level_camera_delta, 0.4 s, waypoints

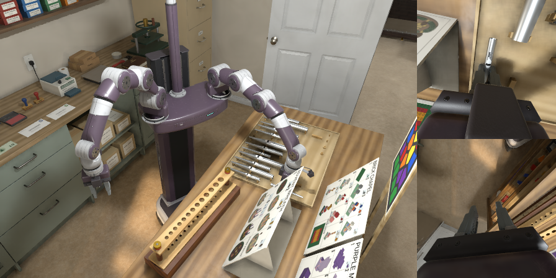R -421 929 803, 0 100 0, 96 0 30, 41. L 363 1124 991, -10 99 -6, 49 10 87, 13. Base. Camera 1147, 0 63 77, 100 0 0

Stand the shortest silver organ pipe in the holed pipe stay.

R500500500 L504472504500500501495 B500500500
